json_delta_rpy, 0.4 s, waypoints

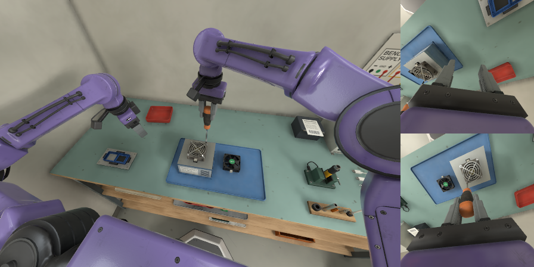R 499 102 299, -1 0 -100, 8 100 0, 29. L 430 366 213, 17 -12 -98, 57 82 0, 56. Base. Head 16 50. Camera 124 22 647, 62 18 -77, 28 -96 0

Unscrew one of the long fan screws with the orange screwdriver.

{"right": {"position": {"x": 0.3, "y": -0.7, "z": -4.2}, "rotation": {"roll": -0.1, "pitch": 0.1, "yaw": -48.3}, "grip": 0.20}, "left": {"position": {"x": -0.2, "y": 0.0, "z": -0.1}}}
